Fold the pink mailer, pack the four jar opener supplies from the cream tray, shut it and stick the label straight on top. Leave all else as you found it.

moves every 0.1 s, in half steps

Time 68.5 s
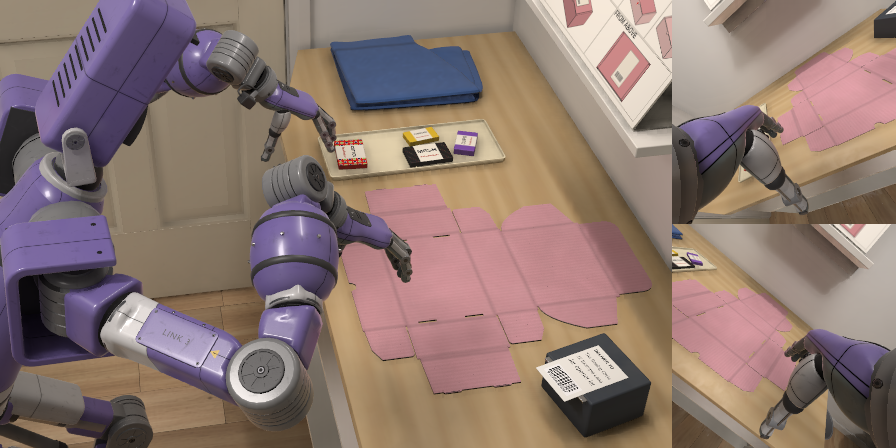C538 R513774564500600500595500530096t515488623i521606624m504606625r487607622e483753486 L486780655500600500405500470096t515512623i521394624m504394625r488393622e412765692

hold
R500496500 L500496500
R500486500e500492502 L500484500e504498496
R500472500e498482504 L500470500e505492491
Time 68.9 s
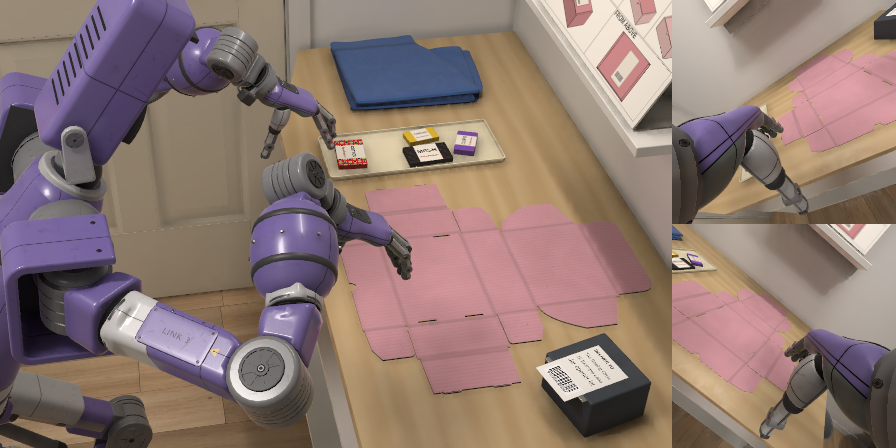C538 R513771564500600500595500530096t515488623i521606624m504606625r487607622e483752486 L486777655500600500405500470096t515512623i521394624m504394625r488393622e412765691

R500458500e496470504 L500460500e505480489
R498452500e496462504 L498452500e505472489
R498442500500500498500e496456504 L500444500e509466489
R500444500e496454504 L500444500e507464491
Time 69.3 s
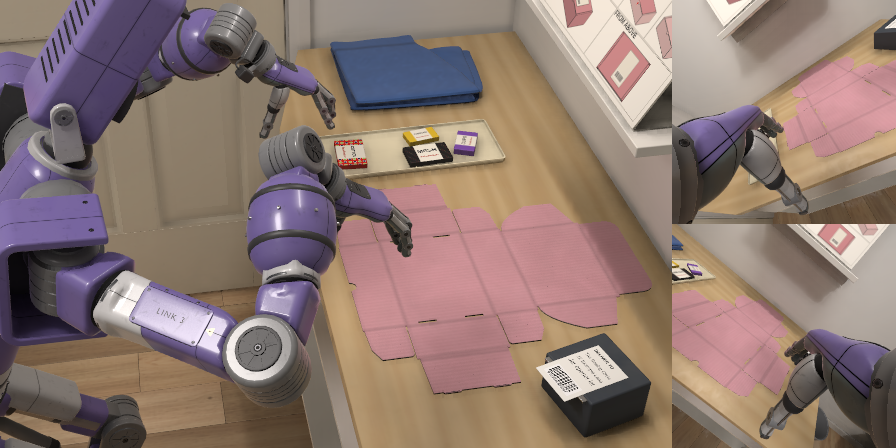C538 R513761564501600500595499530096t515488623i521606624m504606625r487607622e483744488 L486767655500600500405500470096t515512623i521394624m504394625r488393622e414759689

R502454500e496458502 L500454500500500498500e503464494
R500464500e496466500 L500464500e499470494
R500464500e496466500 L500464500e501470494
R500460500e496464500 L500460500e503466494
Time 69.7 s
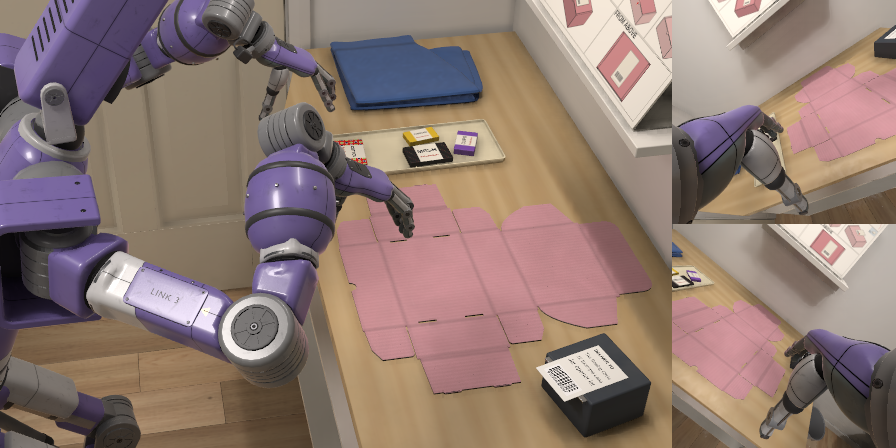C538 R513751564501600500595499530096t515488623i521606624m504606625r487607622e482736488 L486757655501600500405501470096t515512623i521394624m504394625r488393622e414752688

R500460500e496462500 L500460500e503466494
R500462500e496464500 L500462500e503468494
R500464500e496466500 L500464500e503468494
R500466500e496468500 L500466500e501470494
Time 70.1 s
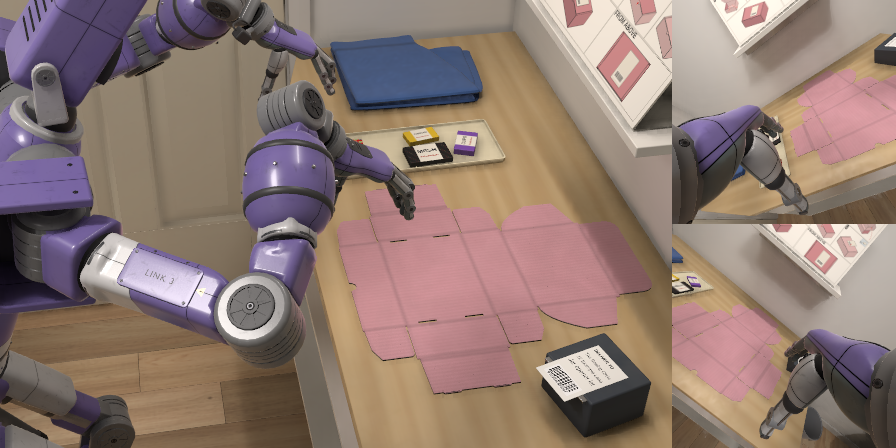C538 R513744564501600500595499530096t515488623i521606624m504606625r487607622e481728488 L486750655501600500405501470096t515512623i521394624m504394625r488393622e414745687

R500464500e494466501 L500466500e501470492
R500460500e494460501 L500462500e501466492
R500464500e494460499 L500462500e501466492
R500474500e492466499 L500472500500500502500e499472490
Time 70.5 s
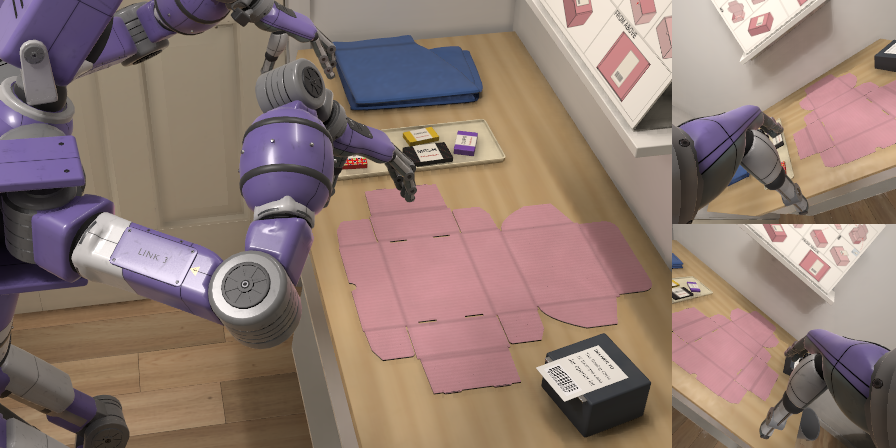C538 R513736564501600500595499530096t515488623i521606624m504606625r487607622e480720488 L486741655501600500405501470096t515512623i521394624m504394625r488393622e414739685

R502484500500500502500e492474497 L502484500e495480491
R502494500 L502496500e497494492
R500504500
hold
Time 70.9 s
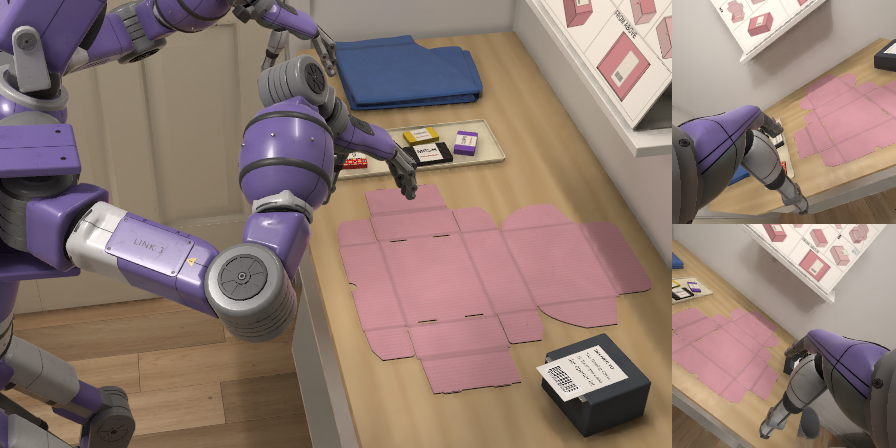C538 R513735564500600500595500530096t515488623i521606624m504606625r487607622e479717488 L486741655500600500405500470096t515512623i521394624m504394625r488393622e414737684

hold
R500496500
B501501499
B508505495
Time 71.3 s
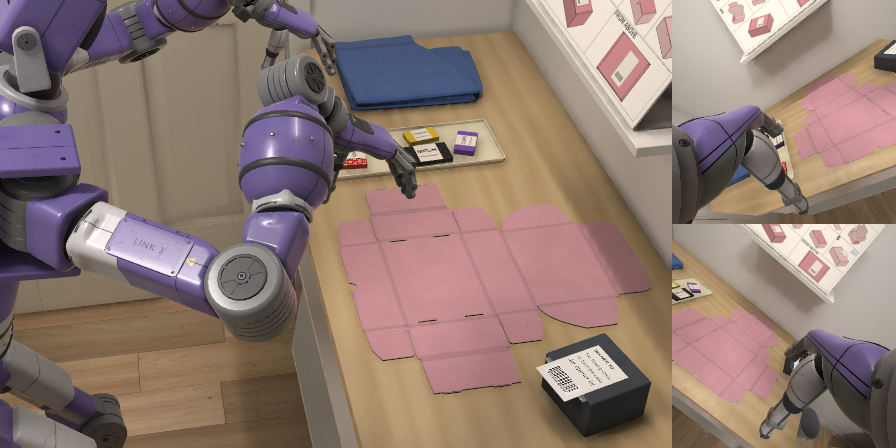C538 R513734564500600500596500530096t515488623i521606624m504606625r487607622e479717488 L487740655500600500404500470096t515512623i521394624m504394625r488393622e414737684

B520513488
B532521481
L507506509 B540527477
B545529475
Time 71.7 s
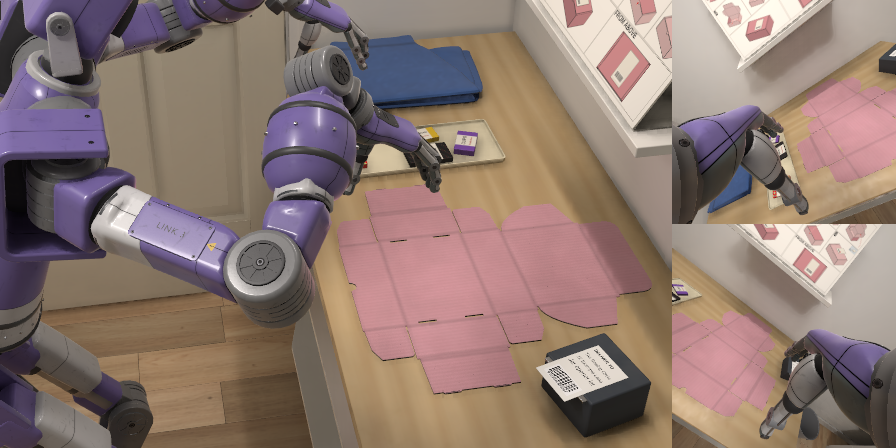C538 R524734570500600500597500524096t515488623i521606624m504606625r487607622e484717494 L503741662500600500403500476096t515512623i521394624m504394625r488393622e429737693

B542527476
B534522480
B523515485
B510507493
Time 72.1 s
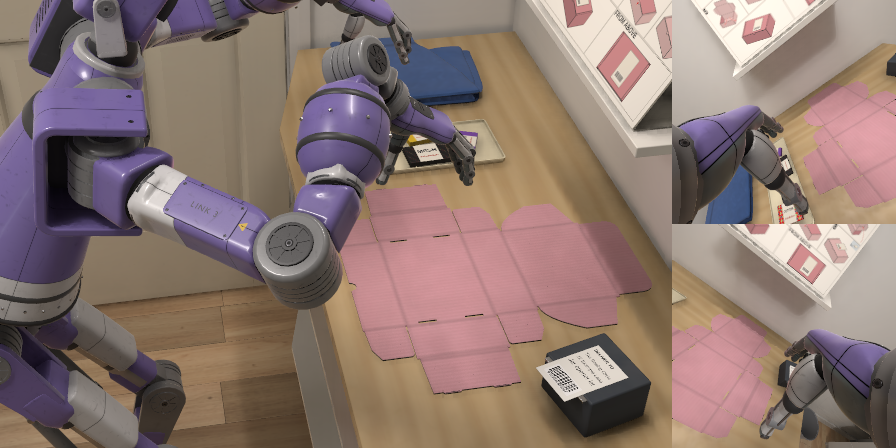C538 R535735574500600500598500519096t515488623i521606624m504606625r487607622e491717502 L519741668500600500402500481096t515512623i521394624m504394625r488393622e449737704

hold
hold
hold
hold
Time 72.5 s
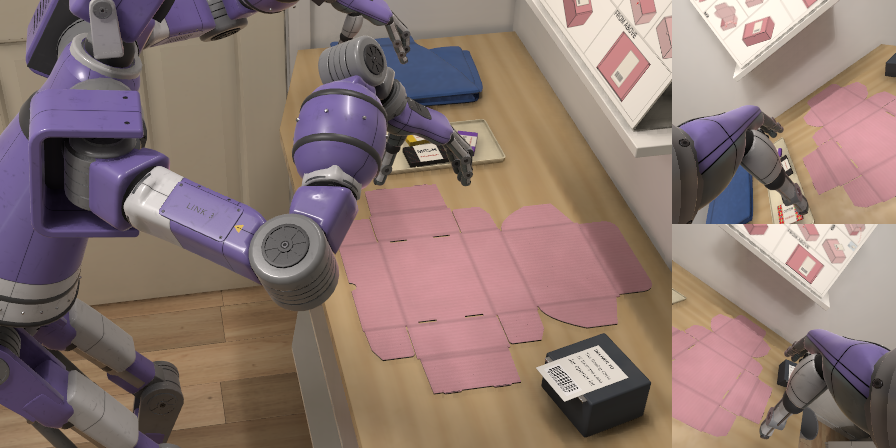C538 R534734573500600500598500519096t515488623i521606624m504606625r487607622e491717502 L517740667500600500402500481096t515512623i521394624m504394625r488393622e449737704

hold
hold
hold
L502502500
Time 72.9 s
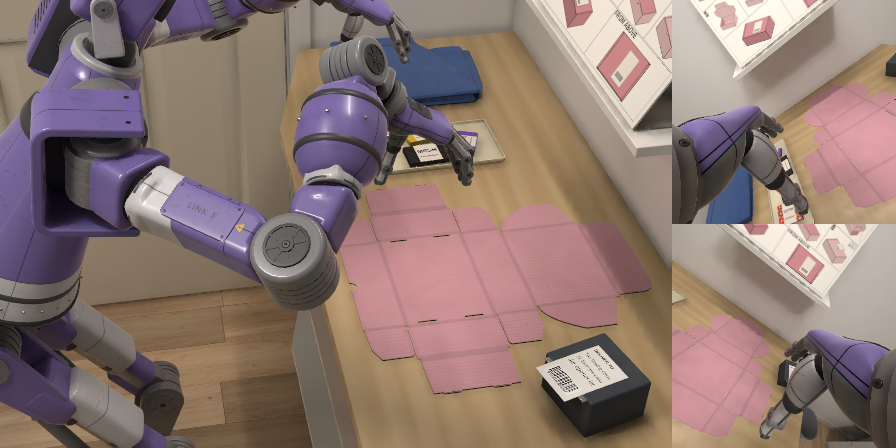C538 R534734574500600500598500519096t515488623i521606624m504606625r487607622e491717502 L518740667500600500402500481096t515512623i521394624m504394625r488393622e449737704

L516510502498502500500
L539526506496506500500e512526481
L562550511496508500500e518548466
L576580515496508502500e521562453
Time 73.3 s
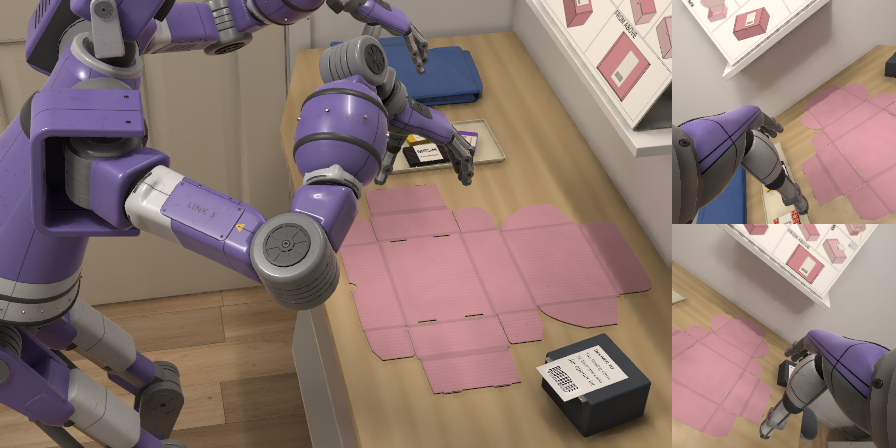C538 R534734574500600500598500519096t515488623i521606624m504606625r487607622e491717502 L527748669499600497401499486096t515512623i521394624m504394625r488393622e451742700

L579610519499510506500e518572444
L569634522501510508500e511576438
L551644520503510510500e503570439
L530634513503508510500e498558446
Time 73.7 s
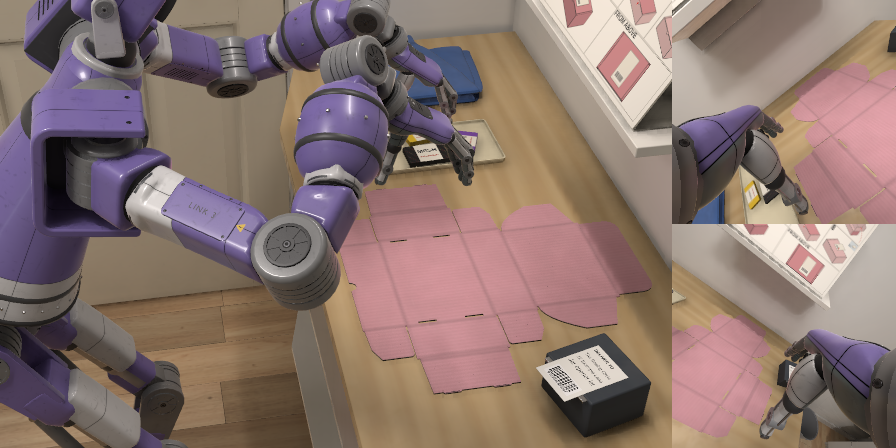C538 R534734574500600500598500519096t515488623i521606624m504606625r487607622e492717502 L540776673491600497401491493096t515512623i521394624m504394625r488393622e454757688

L513604507505506507500e493542460
L502564504505504506500e495526476
L500524502
hold
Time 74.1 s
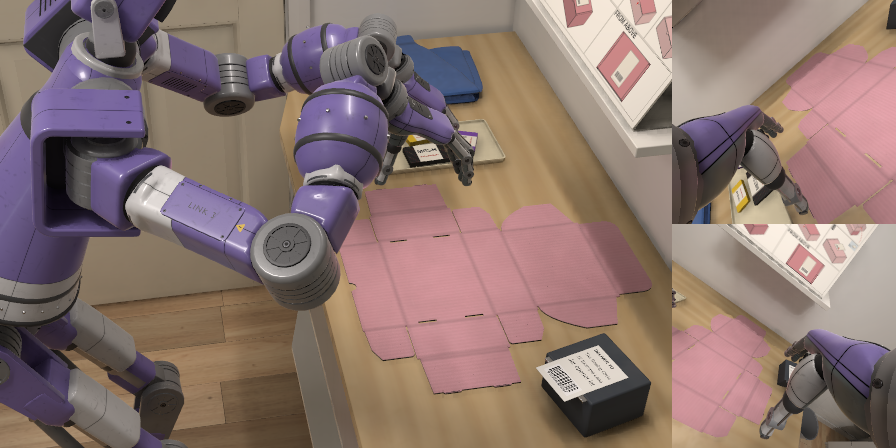C538 R534734574500600500598500519096t515488623i521606624m504606625r487607622e491717502 L541787673487599499401487495096t515512623i521394624m504394625r488393622e454763682

L500500500
hold
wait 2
R500502502
R497504508504500504500
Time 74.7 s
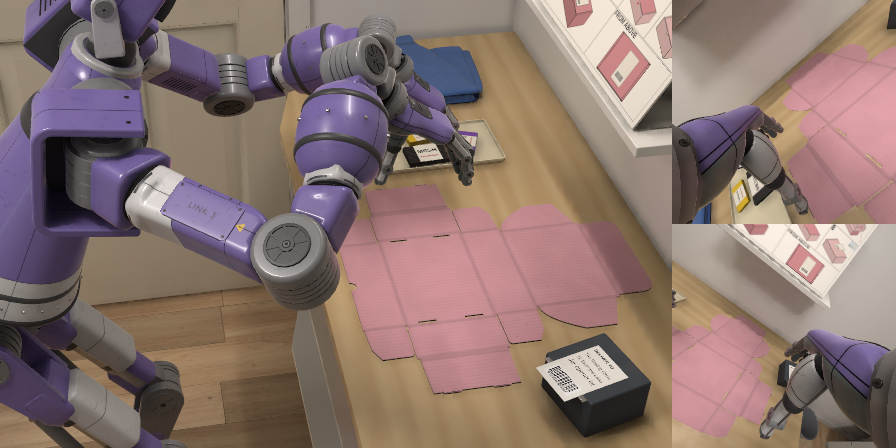C538 R534735574500600500598500519096t515488623i521606624m504606625r487607622e492717502 L541787673488599500401488495096t515512623i521394624m504394625r488393622e453763682

R494508519513500507500
R491514529519500510500e498508496
R486518540526502515500e498508496
R482518550535504522500e498512498
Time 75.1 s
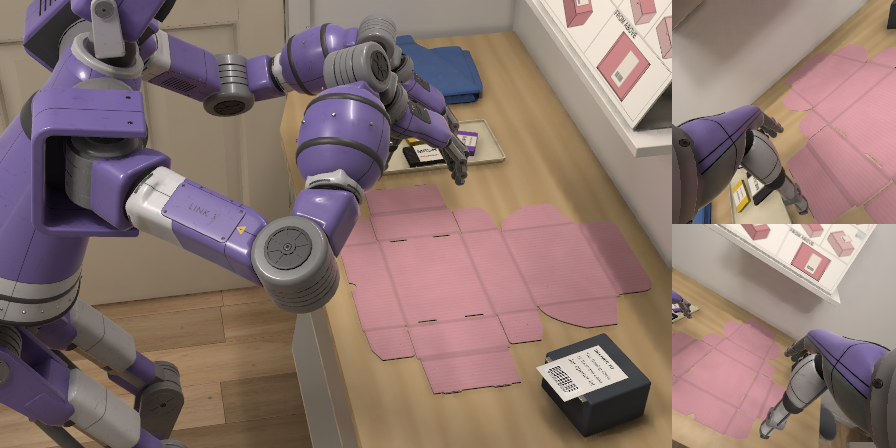C538 R532737580493599513598505519096t515488623i521606624m504606625r487607622e491718502 L541787673488599500401488495096t515512623i521394624m504394625r488393622e453763682

R477518561543506527500e498520500
R473514567550508533500e496524496
R468508572555512542500e496524498
R466498576562516551500e496524500
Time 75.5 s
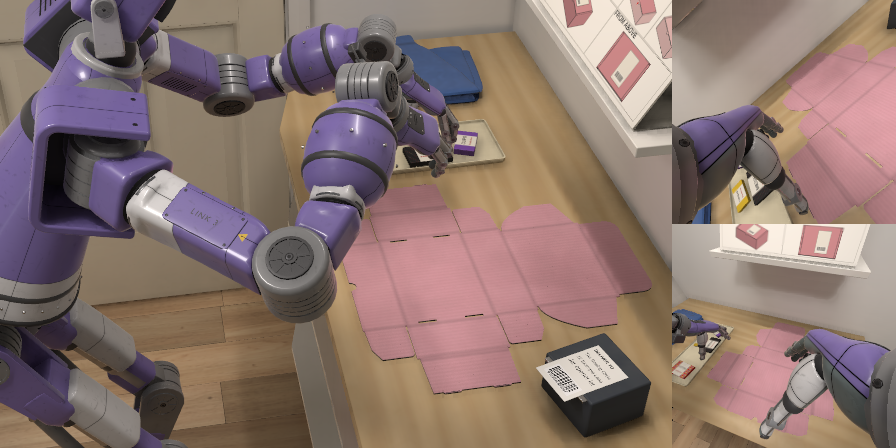C538 R525740596471584547596523518096t515488623i521606624m504606625r487607622e491723502 L541787673488599500401488495096t515512623i521394624m504394625r488393622e453763682

R469486578567520559500e494530499
R474474573570526569500e492534499
R485462564571530576500e490536497
R500452554574534588500e490536497
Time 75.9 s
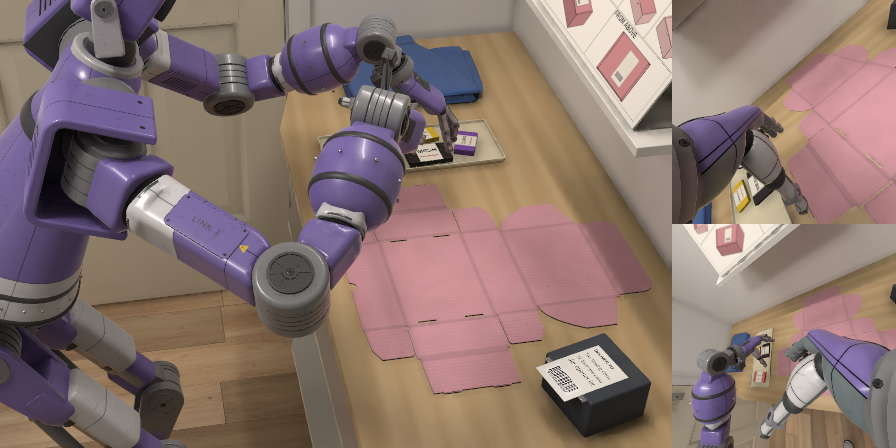C538 R519732613455530584579558522096t515488623i521606624m504606625r487607622e490729503 L541787673488599500401488495096t515512623i521394624m504394625r488393622e453763682

R520448538575538596500e488538497
R544450519574540602500e486538498
R570458498577544612500e482540498
R594476477578546618500e482540498
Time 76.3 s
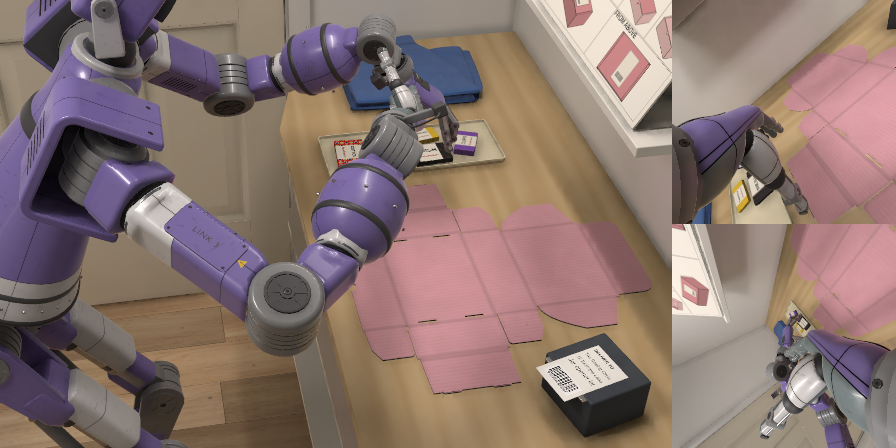C538 R529719618489455589531583546096t515488623i521606624m504606625r487607622e487737502 L541787673488599500401488495096t515512623i521394624m504394625r488393622e453763682

R612504455576548620500
R621536434578550622500 L500500500
R620554420582550620500
R612540419594548618500
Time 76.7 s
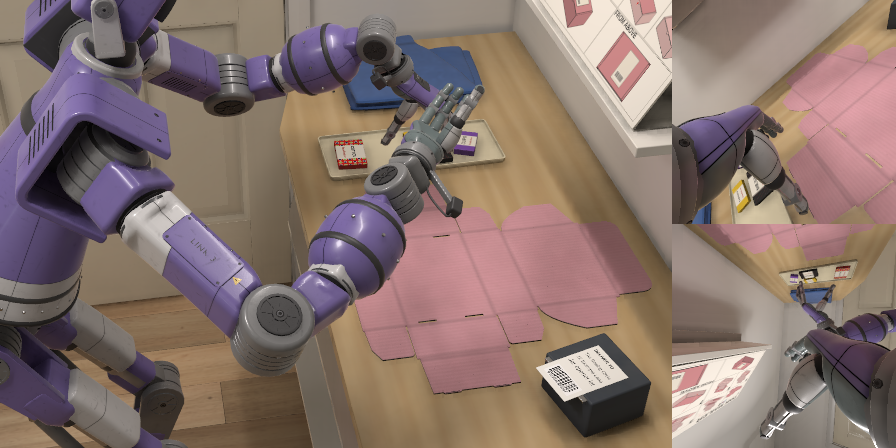C538 R557723604568440543490551585096t515488623i521606624m504606625r487607622e483746502 L541787673488599500401488495096t515512623i521394624m504394625r488393622e453763682

R597498431611540612500
R577470449625532605500e518528550
R556474465626524600500
R539496475622518599500
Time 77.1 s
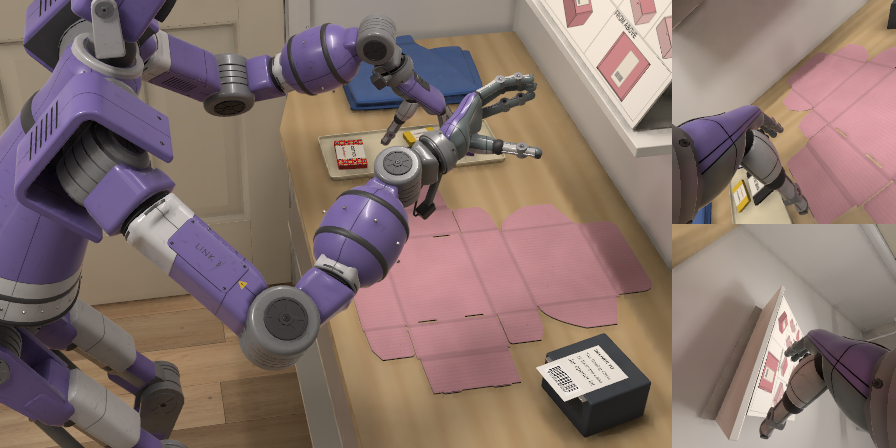C538 R574723591599490495502473596096t515488623i521606624m504606625r487607622e485752511 L541787673488599500401488495096t515512623i521394624m504394625r488393622e454763682

R526526481612518598500
R518560478589524593500
R511588471566526589500
R499602472548524583500e498520534
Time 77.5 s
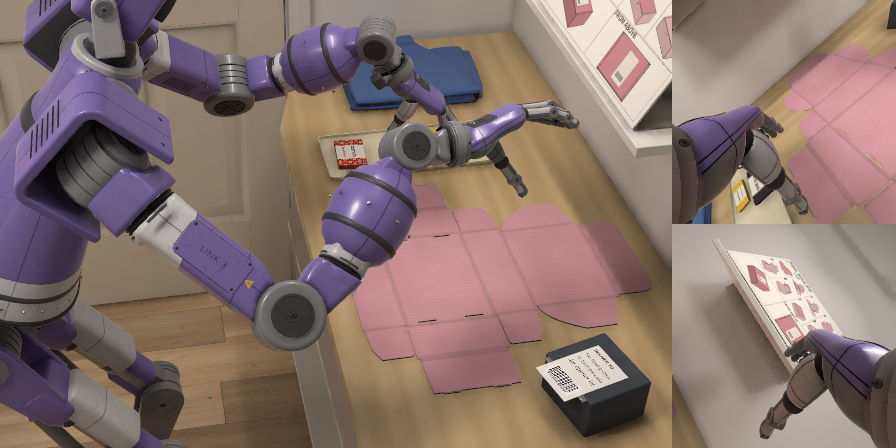C538 R579738585574567501559435548096t515488623i521606624m504606625r487607622e487757521 L541787674488599500401488495096t515512623i521394624m504394625r488393622e454763682

R485604476537520578500e496522533
R473604477526516571500e495520527
R470606467509512565500e494516517
R469610453493506559500e491512507
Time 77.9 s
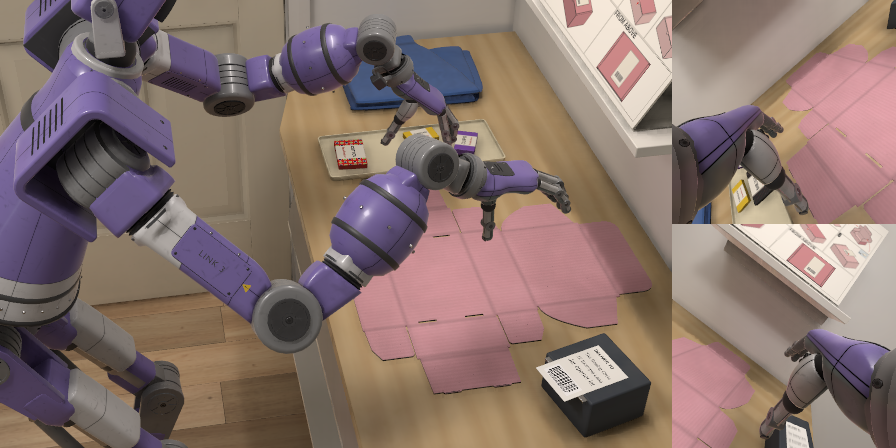C538 R573762579529595511591469528096t515488623i521606624m504606625r487607622e486761527 L541787673488599500401488495096t515512623i521394624m504394625r488393622e453763682

R465610444484500552500e490512501
R465596444483498542500e490512497
R468578451484496534500e491508495
R474556463489496525500e494504497
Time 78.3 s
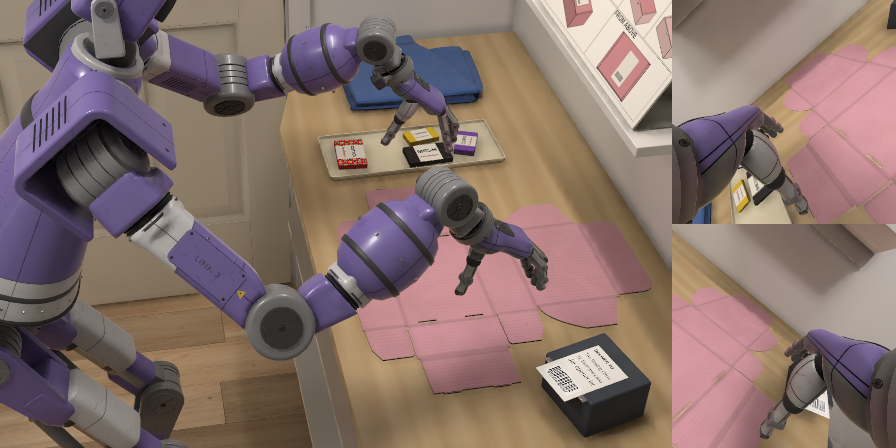C538 R564783567496600499595504531096t515488623i521606624m504606625r487607622e483763526 L541787673488599500401488495096t515512623i521394624m504394625r488393622e453763682

R481534478494498517500e496502498
R491516491497498508500e500502500
hold
R500500500498500500500
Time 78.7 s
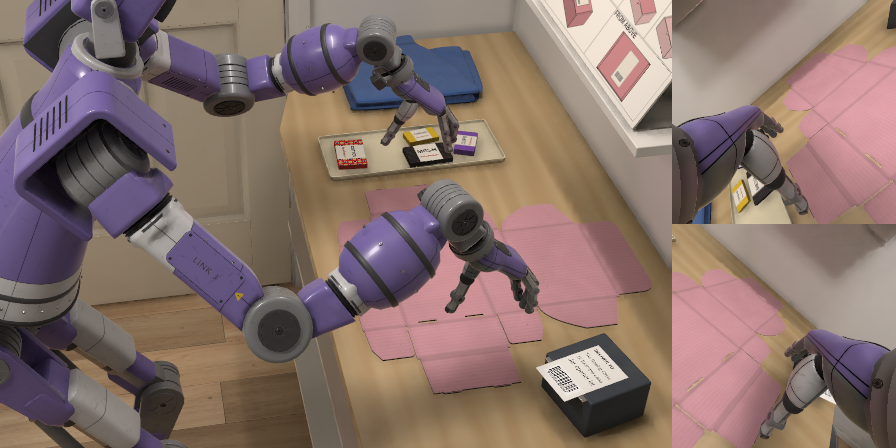C538 R561788564488599497594512532096t515488623i521606624m504606625r487607622e483764526 L541788673488599500401488495096t515512623i521394624m504394625r488393622e453763682

R500498500
hold
R504520500t500505501i500495501m500495500r500495500 L504522502t500496501i500505501m500505500r500505500
R512560501t500510503i500495502m500497501 L512560503t500490503i500505502m500503501
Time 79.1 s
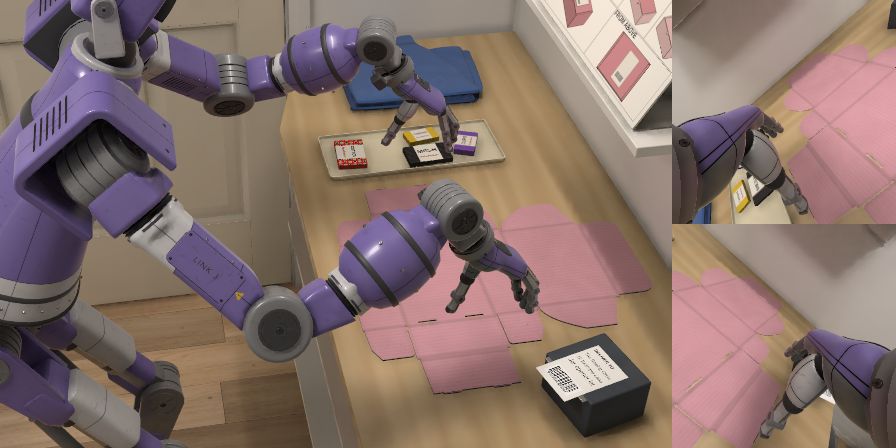C538 R561789564489599496594512532096t515489623i521604625m504605625r488605622e483764526 L541789674488599500401488495096t515511623i521396625m504395625r488395622e453763682

R517590504t500501500m500499500r500499500 L516590502t500499500i500503501m500501500r500501500
R519598504t500499500m500498500r500499500 L518598502t500499500m500502500r500501500
R514590502 L516588502t500502500
R510574501 L510574501
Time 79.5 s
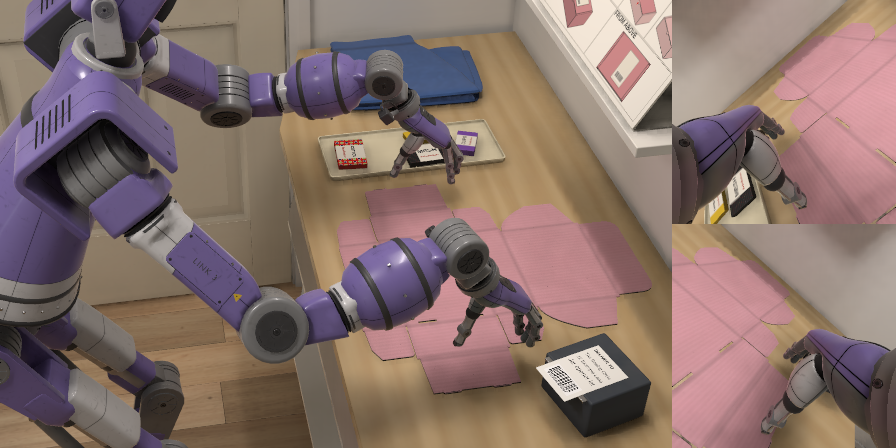C538 R565808565488599496594513532095t515492624i521601626m504602625r488602622e481768529 L544808674487599499401487495094t515508624i521399626m504398625r488398622e453766677

R506556501t500501500 L506556499
R502542502 L502540500
R500526500 L500526500
L500512500
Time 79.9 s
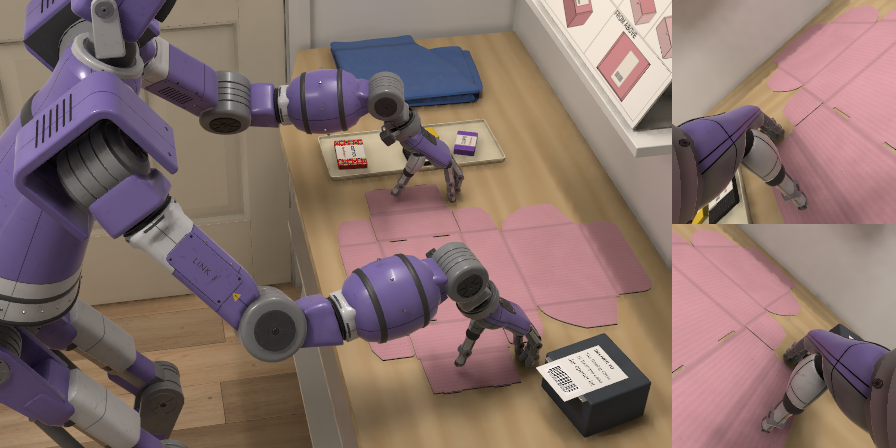C538 R566817565489599496594512532093t515493624i521601626m504601625r488602622e480769531 L545817674488599500401488495094t515508624i521399626m504399625r488398622e453768675

hold
hold
R488502497 L488502499
R475502495 L475502497m500499500
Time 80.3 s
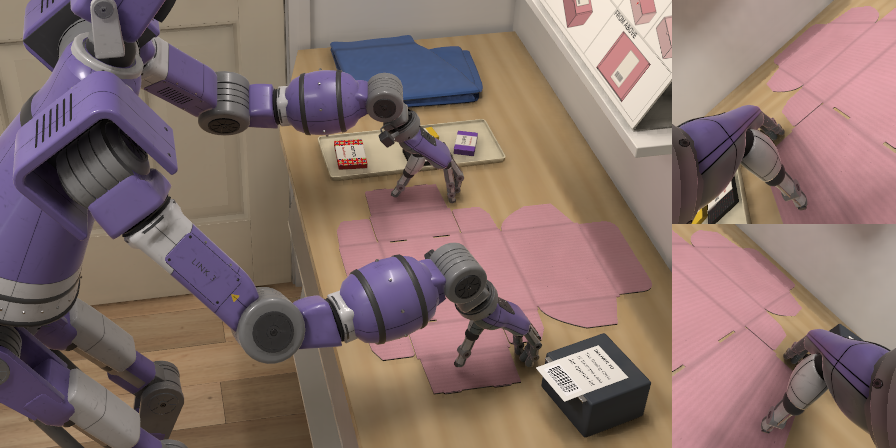C538 R565817565489599496594511532094t515493624i521601626m504602625r488602622e479770531 L545817674489599500401489495094t515508624i521399626m504398625r488398622e452769675

R465502492 L463500494
R459502491 L457500493
R455502491 L455502493m500501500
R453502491m500498500 L455502491m500501500
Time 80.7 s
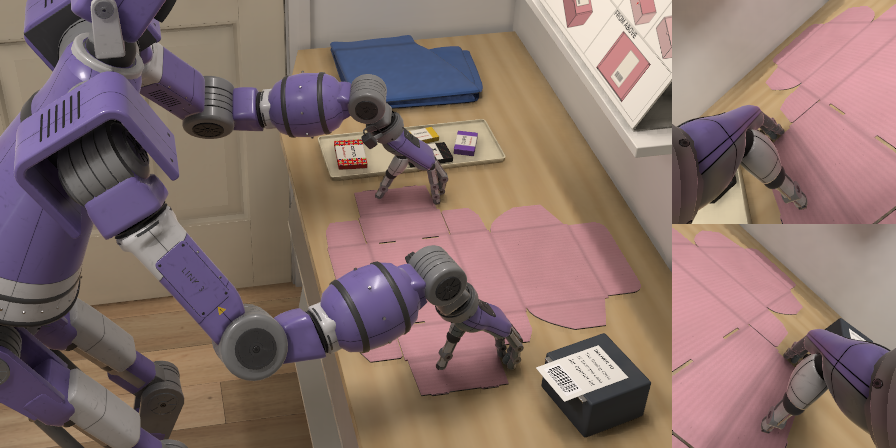C538 R557817563490599496594511532094t515493624i521601626m504602625r488602622e472774526 L536817673488599500401488495095t515508624i521398626m504398625r488398622e444772678

R451502492 L453500491i500501500
R449500490i500500499 L449500492
R447500490i500499499 L447502490
R443500490 L447502490
